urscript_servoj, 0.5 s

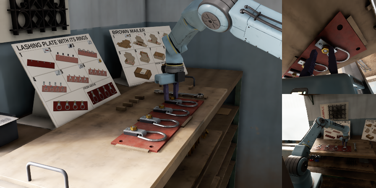R joints 3 60 -45 74 22 75 140, 627 -272 868, -1 0 -100, -55 -84 0, 32. Torso joints 494. Base. Camera 256 816 1187, 41 -87 -26, -91 -42 -2
servoj([0.0573, 1.0553, -0.7831, 1.2834, 0.3874, 1.3026, 2.4441])
rq_move(141)
set_torso([0.494])
set_base([0.000, 0.000, 0.0000])

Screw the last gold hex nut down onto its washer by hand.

servoj([0.0870, 1.0457, -0.7412, 1.2707, 0.3507, 1.2878, 2.3101])
